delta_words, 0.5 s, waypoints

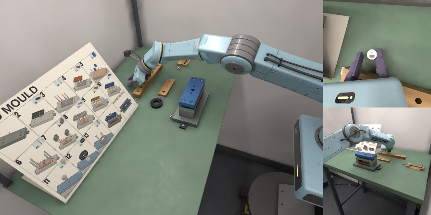R -177 538 718, -75 66 2, 3 0 100, 33. Camera 570, -5 71 70, 100 6 0

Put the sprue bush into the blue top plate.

R right 0 close 33
